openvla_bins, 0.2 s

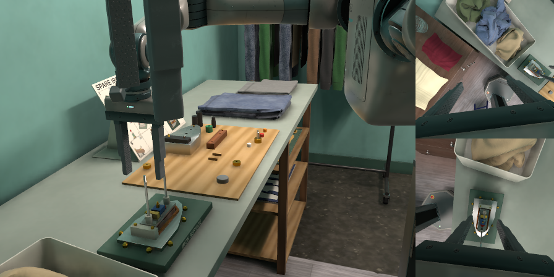R -141 70 905, 4 94 35, -93 -9 35, 71. L -62 -49 408, 4 93 36, -41 -31 86, 128. Base. Camera 565, -4 -93 -35

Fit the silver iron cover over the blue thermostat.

129 114 143 128 128 127 204 128 128 128 128 128 128 255 128 128 128
